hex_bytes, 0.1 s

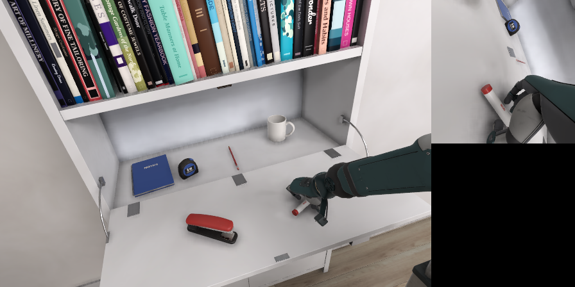R 199 576 528, 25 94 22, -61 -2 79, 21, tips 17 21 106, 17 72 107, 6 43 71. Camera 578, -7 53 85, 99 13 0

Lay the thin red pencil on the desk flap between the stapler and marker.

7D58247847FC7FF7F4C63800800800800800800800800800
